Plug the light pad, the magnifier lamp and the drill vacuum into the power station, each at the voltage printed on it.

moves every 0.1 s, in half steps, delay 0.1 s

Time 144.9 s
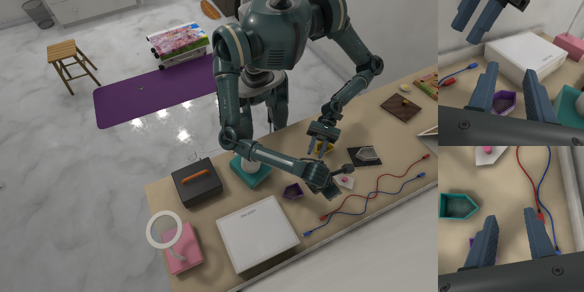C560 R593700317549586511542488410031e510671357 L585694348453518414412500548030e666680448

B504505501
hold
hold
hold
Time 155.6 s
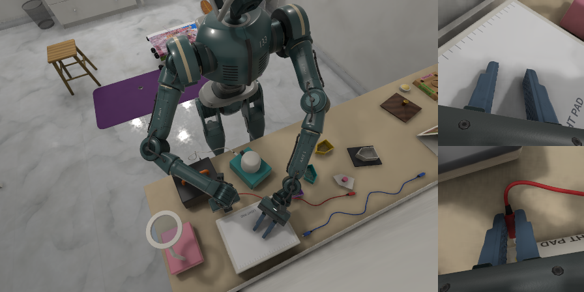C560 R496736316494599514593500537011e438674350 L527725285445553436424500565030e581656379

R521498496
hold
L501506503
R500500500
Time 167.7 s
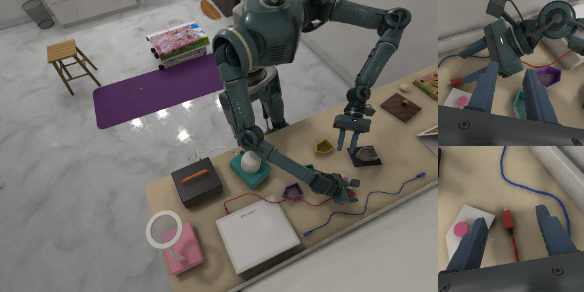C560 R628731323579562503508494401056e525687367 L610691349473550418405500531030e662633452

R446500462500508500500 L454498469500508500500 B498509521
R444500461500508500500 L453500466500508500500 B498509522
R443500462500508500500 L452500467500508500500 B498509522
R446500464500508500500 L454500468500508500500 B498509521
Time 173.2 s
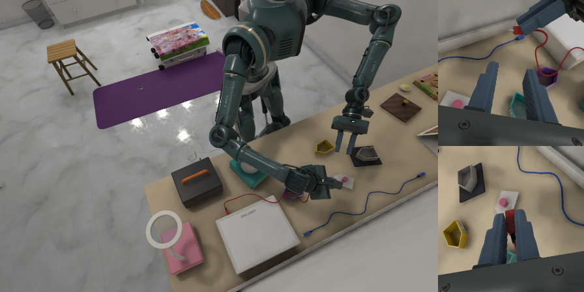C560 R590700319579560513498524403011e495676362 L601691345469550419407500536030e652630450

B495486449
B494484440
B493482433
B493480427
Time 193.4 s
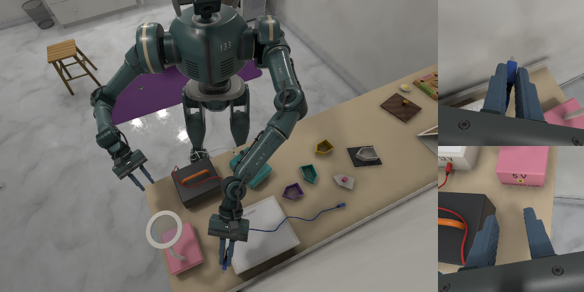C560 R428695323546571447425500434030e370677416 L494679259485554418402504521011e550630359

L457410518e483444506
L459412518
L459412518
L457412518
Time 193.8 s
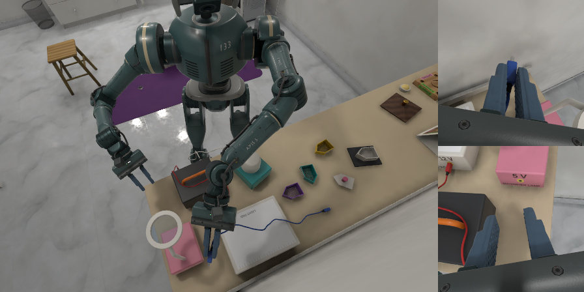C560 R428695323546571447425500434030e370677416 L485660263485555418402504521011e546619361

L459414516
L457414518
L457412518500500502500
L459416518e464462515
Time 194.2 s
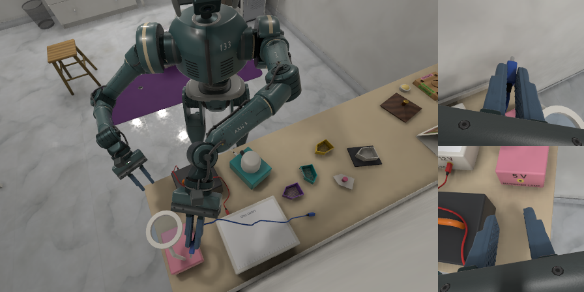C560 R428695323546571447425500434030e370677416 L475639267484554418402503521011e540612363

L476448511
hold
L500500498
hold
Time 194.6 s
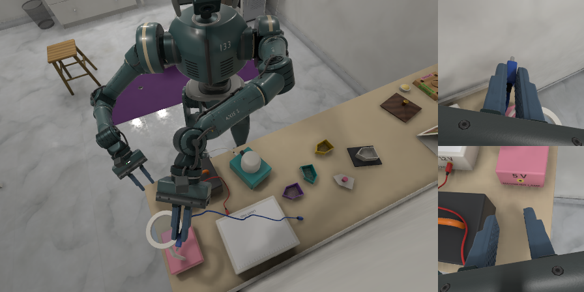C560 R428695322546571447425500434030e370677416 L473635268484554418402503521011e537608364

hold
hold
hold
hold
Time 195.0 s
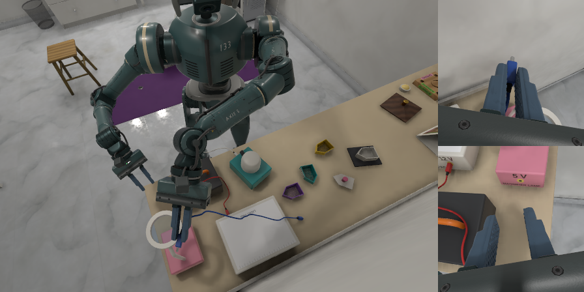C560 R428695323546571447425500434030e370677416 L473635268484554418402503521011e537608364

hold
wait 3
B499498502
B497495504
B495491507
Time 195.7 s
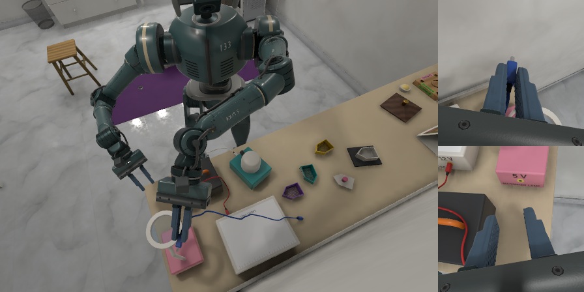C560 R428695323546571447425500434030e370677416 L473635268485554417402503520011e537608365

B493487510
B491484513
B489481516
L500500502 B488478518
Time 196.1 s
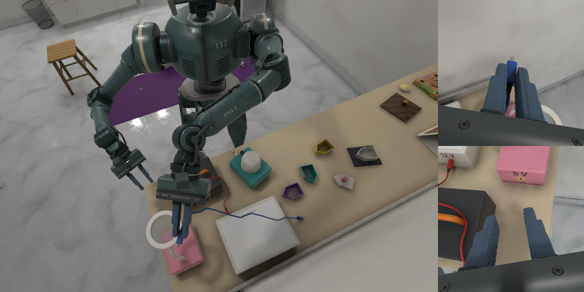C560 R427695324548571449427500431030e365677415 L473635271487554417402503517011e533608370

B486474521
B485471523
B484469525
B483468526
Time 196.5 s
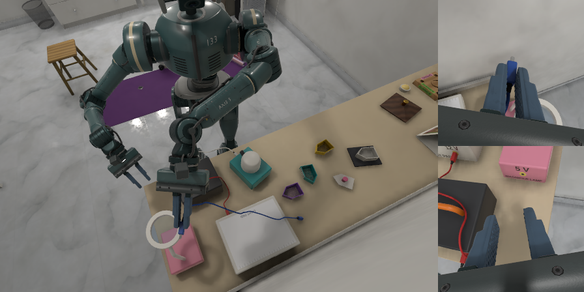C560 R423695327552571452432500426030e355677413 L473635277493554416401503510011e527608380

B481466528
B480463529
B480462530
B480461532
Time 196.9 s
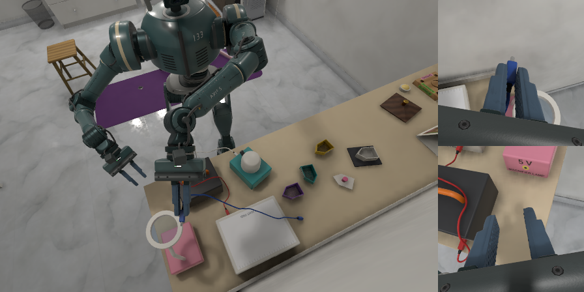C560 R419695329556571457439500421030e344677410 L472635285500554416400503502011e518608391

B479460533
B479459533
B478458533
B478458533
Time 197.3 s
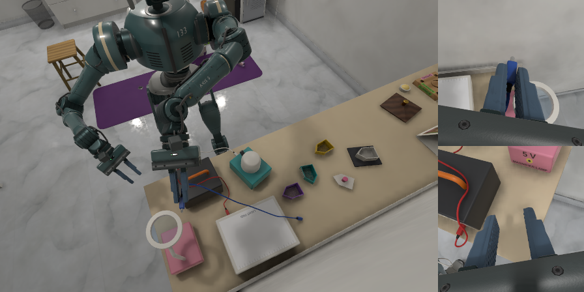C560 R414695332559571462446500416030e331677405 L472635292507554416400503493011e506608403

B479459533
B479459533
B480461532
B480463530
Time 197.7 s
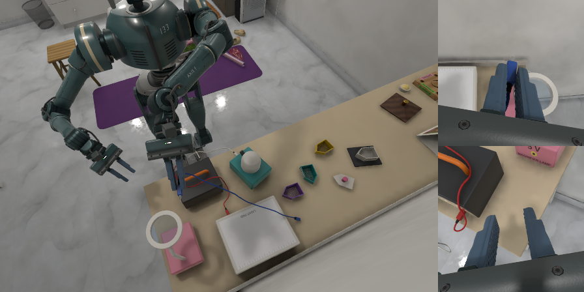C560 R408695334562571468454500411030e319677399 L469635299515554417401503484011e493608413

B481464529
B482466527
B483467526
B484470525
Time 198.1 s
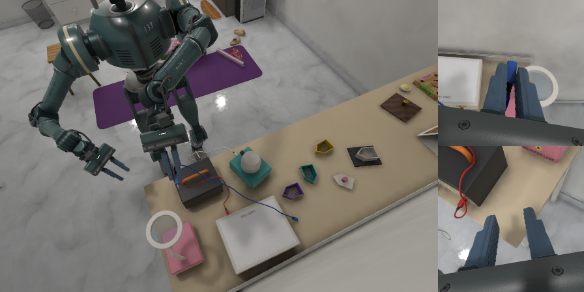C560 R403695335565571473462500408030e309677393 L467635306522554419403503476011e481608421

B485473522
B487476520
B488478518
B490481515
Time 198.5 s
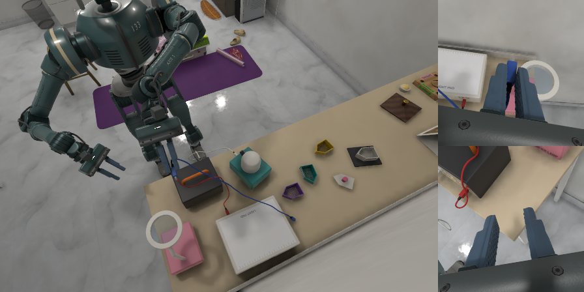C560 R400695336567571477468500405030e302677388 L465635311527554421405503469011e473608427

B492485512
B494488509
B495492507
B497495504
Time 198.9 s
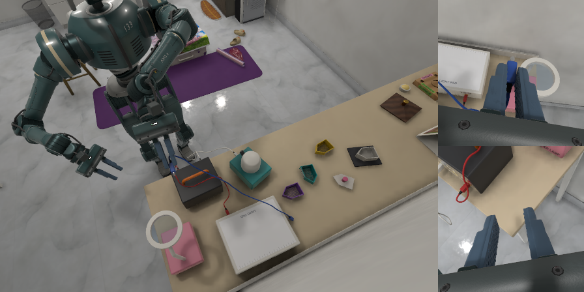C560 R398695336567571479471500404030e299677385 L464635313530554422406503466011e468608429

hold
hold
hold
hold
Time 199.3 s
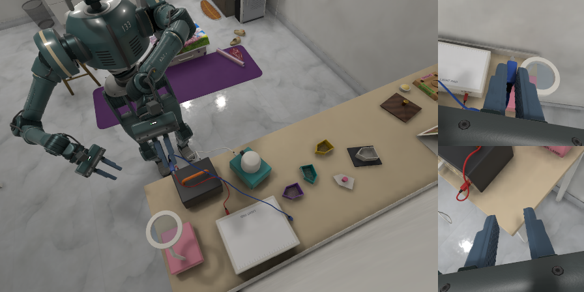C560 R397695336567571480471500404030e299677385 L464635314530554422406503466011e468608429

L469492500
L439486498
L420480498
L422480497
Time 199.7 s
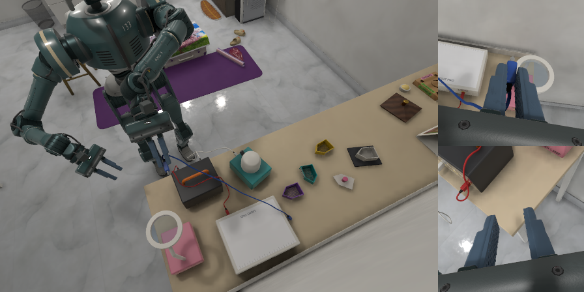C560 R397695336567571480471500404030e298677385 L453633313530554422406503466011e462607427

L424482497
L424482497
L424482497
L430484499
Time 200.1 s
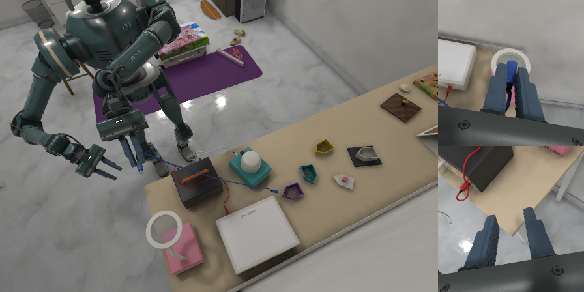C560 R397695336567571480471500404030e298677385 L438629313530554422406503466011e451606425

L454490498
L484496500
hold
hold
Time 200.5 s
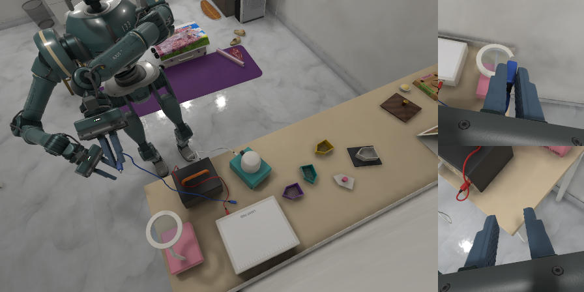C560 R397695336567571480471500404030e298677385 L432628313530554422406503466011e446606424

hold
hold
hold
hold
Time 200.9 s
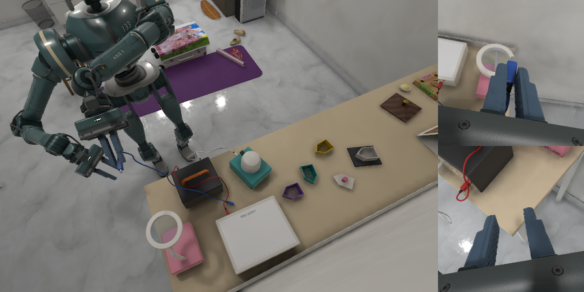C560 R397695336567571480471500404030e298677385 L432628313530554422406503466011e446606424

hold
hold
hold
hold
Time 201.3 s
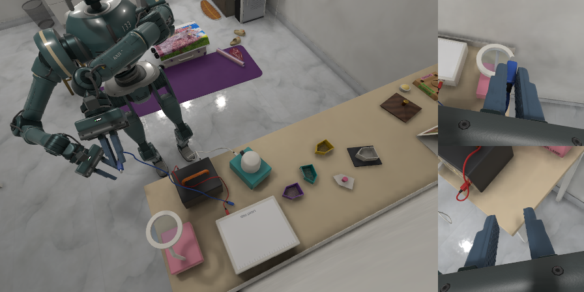C560 R397695336567571480471500404030e298677385 L432628313530554422406503466011e446606424

hold
hold
hold
hold
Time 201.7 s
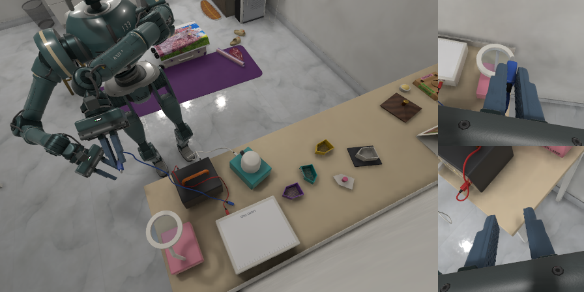C560 R397695336567571480471500404030e298677385 L432628313530554422406503466011e446606424

hold
hold
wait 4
B501497500
B501492500
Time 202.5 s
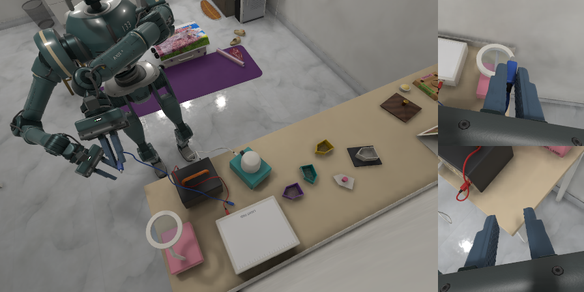C560 R397695336567571480471500404030e298677384 L432628312530554422406503466011e446606424

B502486500
B503481500
B504477500
B505473501
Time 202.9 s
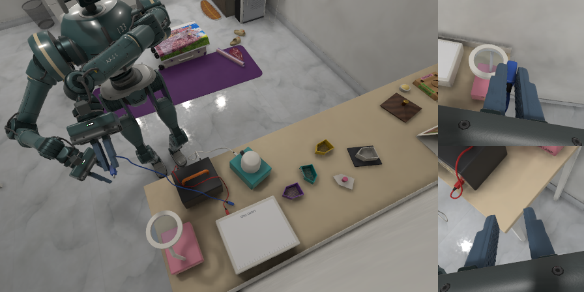C560 R392695331567571480471500404030e293677380 L426628308530554422406503466011e441606419

B505469501
B505466501
B506464500
B506463500
